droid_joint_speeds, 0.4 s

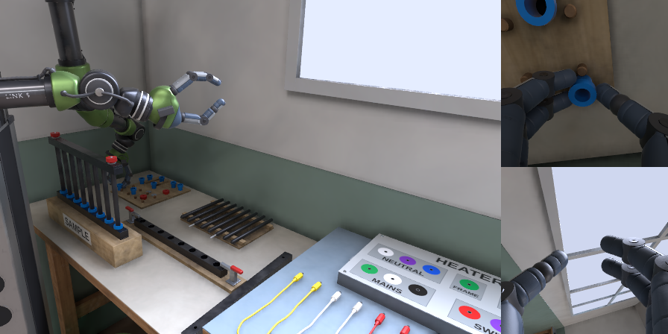R joints 0 -48 141 -1 -28 1, 404 -221 502, 97 0 25, -25 0 97, 30, tips 0 -24 146, 12 23 147, -12 23 147. L joints 57 -2 67 -26 -96 -38, 187 471 33, 0 0 -100, -97 -23 0, 18, tips 0 18 145, 12 -16 146, -12 -17 147. Torso joints 831. Base. Camera 191 -1000 619, 34 88 -34, 94 -35 3

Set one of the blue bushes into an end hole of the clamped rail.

[0.00, 0.00, 0.00, 0.00, 0.00, 0.00, 0.76, 0.000, 0.000, 0.000, 0.000, 0.000, 0.000, 0.000, 0.000, 0.000, 0.00, -0.03, 0.10, 0.00, -0.06, -0.03, 1.00, 0.000, -0.027, -0.013, 0.000, 0.024, -0.010, 0.000, 0.027, -0.012, 0.000, 0.000, 0.000, 0.000]
